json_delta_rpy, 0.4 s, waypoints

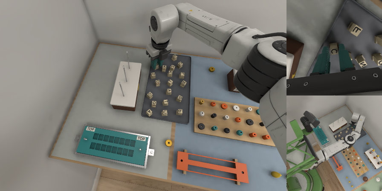R 921 222 836, 0 1 -100, 64 -76 0, 24. Base. Head 11 64. Camera 503 207 1350, 43 8 -90, 19 -98 0

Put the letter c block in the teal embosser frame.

{"arm": {"position": {"x": 0.4, "y": -0.1, "z": -2.1}, "rotation": {"roll": 0.1, "pitch": -0.2, "yaw": 0.4}, "grip": 0.08}, "head": {"pan": 0.2, "tilt": -0.1}}
